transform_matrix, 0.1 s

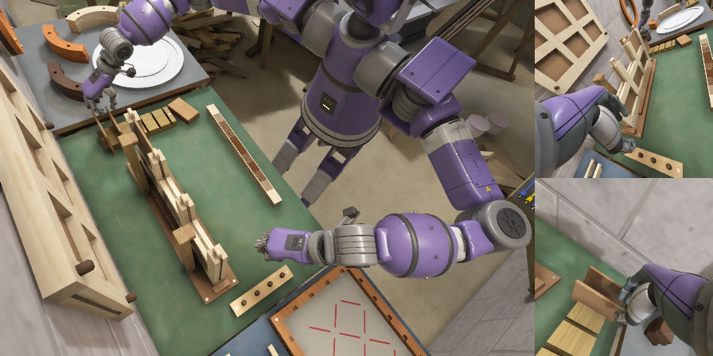R 488 -525 120, -6 1 -100, 98 -17 -6, 19, tips 15 29 125, 23 64 126, 6 64 125, -10 40 66. L 453 203 252, 0 -1 -100, -51 86 0, 44, tips 15 -17 124, 24 -76 125, 7 -76 125, -10 -40 66. Base. Camera 689 253 927, -45 -26 -85, -70 70 15
right matrix: 0.168 0.984 -0.055 0.488 0.986 -0.168 0.011 -0.525 0.002 -0.056 -0.998 0.120; gripper: 0.019; thumb: 0.015 0.029 0.125; index: 0.023 0.064 0.126; middle: 0.006 0.064 0.125; ring: -0.010 0.040 0.066
left matrix: -0.862 -0.507 -0.002 0.453 -0.507 0.862 -0.006 0.203 0.005 -0.004 -1.000 0.252; gripper: 0.044; thumb: 0.015 -0.017 0.124; index: 0.024 -0.076 0.125; middle: 0.007 -0.076 0.125; ring: -0.010 -0.040 0.066
base: 0.000 0.000 0.000

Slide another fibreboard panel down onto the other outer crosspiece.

right matrix: 0.169 0.984 -0.054 0.486 0.986 -0.169 0.010 -0.526 0.001 -0.055 -0.998 0.103; gripper: 0.020; thumb: 0.015 0.030 0.125; middle: 0.006 0.064 0.126; ring: -0.010 0.040 0.065
left matrix: -0.862 -0.507 -0.002 0.454 -0.507 0.862 -0.005 0.203 0.005 -0.003 -1.000 0.252
